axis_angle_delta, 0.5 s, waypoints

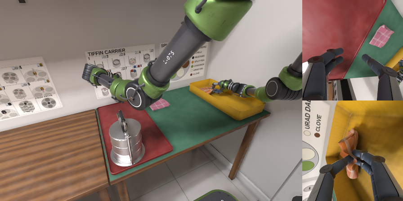R 647 -401 54, 82 1 -57, -51 -45 -74, 0, tips 0 -5 143, 12 7 145, -12 7 145. L 629 331 173, 1 -37 -93, 34 -87 35, 45, tips 0 32 146, 12 -30 147, -12 -30 147. Base. Camera -114 466 570, 80 -33 -50, -40 -92 -4

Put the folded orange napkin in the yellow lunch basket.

right position: -0.3 0.1 -0.2; rotation: -0.81 0.12 0.58 17.4; thumb: 0.0 1.4 -0.7; index: 0.0 -1.1 -0.6; middle: 0.0 -1.2 -0.6
left position: 0.0 0.0 0.0; gripper: 4.5; thumb: 0.0 0.0 0.0; index: 0.0 0.0 0.0; middle: 0.0 -0.1 0.0
base: 0.0 0.0 0.0
